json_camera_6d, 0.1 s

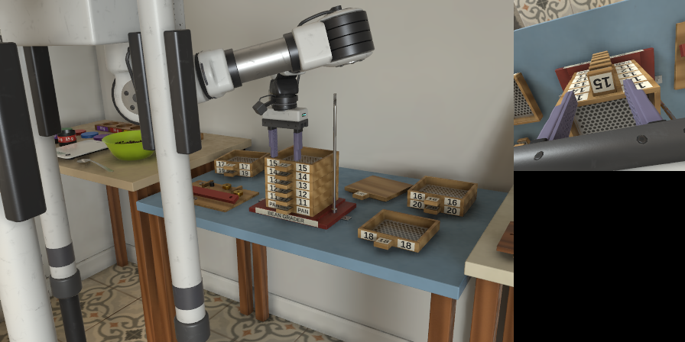R 75 -44 1279, 4 96 29, -81 -13 56, 60. Base. Camera 535, -4 -95 -30
{"arm": {"position": [0.075, -0.044, 1.279], "rotation": [-0.579, 0.262, -0.772, -0.814, -0.135, 0.564], "gripper": 0.060}, "base": [0.000, 0.000, 0.000]}

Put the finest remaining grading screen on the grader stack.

{"arm": {"position": [0.104, -0.063, 1.259], "rotation": [-0.576, 0.317, -0.753, -0.814, -0.139, 0.564], "gripper": 0.060}, "base": [0.000, 0.000, 0.000]}
